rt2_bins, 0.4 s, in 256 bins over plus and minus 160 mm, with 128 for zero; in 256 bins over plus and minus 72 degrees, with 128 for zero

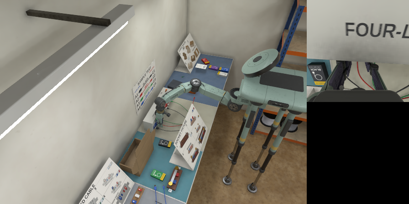R 775 289 54, 0 6 -100, 3 -100 -6, 36. Base. Camera 232 1380 1517, 34 -63 -70, -91 -41 -8

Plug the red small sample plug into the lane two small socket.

0 121 117 143 128 128 122 178 128 128 128
